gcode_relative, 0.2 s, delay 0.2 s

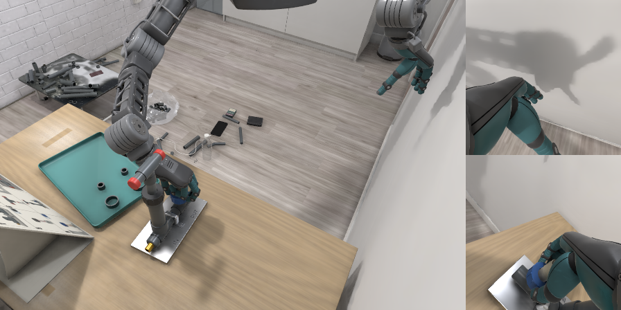R 541 -454 79, 1 -1 -100, 51 86 0, 42, tips 15 17 125, 24 74 126, 6 74 125, -10 40 66. L 557 128 317, -3 -6 -100, -8 -100 6, 96, tips 15 12 123, 21 -106 124, 4 -106 125, -13 -107 122. Base. Camera 1078 -514 766, -66 25 -71, 31 95 5

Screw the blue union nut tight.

T1 G91 G1 X0.3 Y0.4 Z-0.3 A0.0 B-0.2 C-5.7 S25.3
T1 M100 (thumb) 1.3 15.4 -3.8
T1 M100 (index) -0.5 -7.9 -1.5
T1 M100 (middle) 0.0 -6.3 -2.3
T1 M100 (ring) 0.0 0.0 -3.1
